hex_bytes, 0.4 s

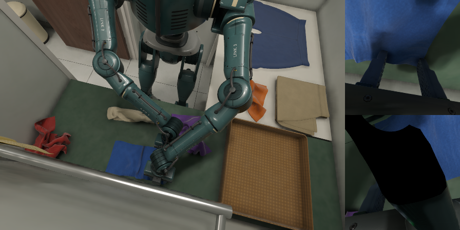R 6 731 86, -9 94 -34, -96 1 28, 48. L -27 733 -15, -7 95 -29, 96 -1 -26, 47. Base. Camera 1530, 4 93 36, 100 -5 0

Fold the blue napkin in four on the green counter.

7FB8268238008008009F18017E382E800800800A9C800800800
